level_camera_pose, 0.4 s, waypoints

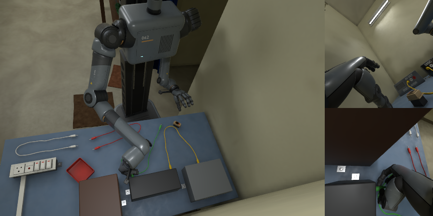R 2 1005 230, 50 84 -20, -77 54 33, 0, tips 10 40 105, 25 56 109, 6 45 63, -14 43 56. L 274 950 630, 39 35 -85, -14 94 32, 96, tips 17 13 122, 29 -106 123, 6 -107 125, -18 -107 121. Base. Camera 1049, 13 83 54, 99 -15 0
R501751307550584480423554533000t500500500i500500500m500500500r500500500 L569737408539535415486594532096t500500500i500500500m500500500r500500500 B500500500

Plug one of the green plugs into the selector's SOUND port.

R502750305549586485422551536000t510515491i498481487r500499501 L569738407539535415486594532096
